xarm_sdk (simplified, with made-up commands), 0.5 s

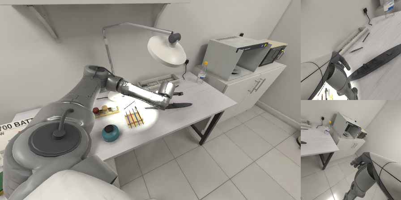R 602 -302 356, 0 0 -100, 100 0 0, 104, tips 9 -10 133, 25 112 135, 7 113 135, -11 113 131. L 644 308 86, 1 0 -100, -71 -71 -1, 38, tips 13 -13 128, 16 -89 129, 7 -47 81, -11 -43 71. Base. Head 34 41. Camera 125 48 629, 62 43 -66, 57 -82 0
right.set_servo_cartesian([602.3, -302.2, 356.5, -179.9, 0.0, 90.1])
right.set_gripper_position(850)
right.move_thumb(8.8, -10.0, 133.1)
right.move_index(24.9, 112.2, 134.9)
right.move_middle(6.5, 112.7, 135.3)
right.move_ring(-11.4, 113.1, 131.3)
left.set_servo_cartesian([643.7, 308.0, 85.7, -179.4, -0.2, -45.1])
left.set_gripper_position(312)
left.move_thumb(13.1, -13.5, 127.8)
left.move_index(16.0, -88.6, 129.2)
left.move_middle(7.0, -46.9, 80.6)
left.move_ring(-11.0, -43.5, 71.5)
base.move(0.0, 0.0, 0.0)
head.move(34.5, 41.2)

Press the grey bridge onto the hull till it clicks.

right.set_servo_cartesian([602.5, -302.3, 356.5, -179.9, -0.1, 90.0])
left.set_servo_cartesian([587.7, 286.8, 112.9, -179.9, -0.1, -45.1])
left.set_gripper_position(378)
left.move_thumb(11.1, -7.5, 132.8)
left.move_index(16.0, -93.6, 134.2)
left.move_middle(7.0, -46.9, 80.7)
left.move_ring(-11.2, -43.5, 71.7)
